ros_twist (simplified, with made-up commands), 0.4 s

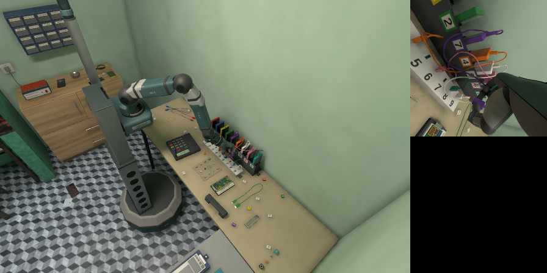R 471 -457 142, -9 -58 -81, 99 -15 -1, 4, tips 19 34 107, 18 60 108, 6 45 63. Base. Camera -174 -1052 1249, 41 55 -73, 82 -58 1

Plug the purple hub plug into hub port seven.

twist: {linear: {x: 0.020, y: 0.003, z: -0.026}, angular: {x: -0.01, y: -0.01, z: 0.04}}
gripper: {position: 0.000}
thumb: {thumb_x: -0.005, thumb_y: -0.020, thumb_z: 0.018}
index: {index_x: -0.005, index_y: 0.015, index_z: 0.018}
middle: {middle_x: 0.000, middle_y: 0.003, middle_z: -0.005}
cmd_vel: {linear: {x: 0.000, y: 0.000}, angular: {z: 0.000}}
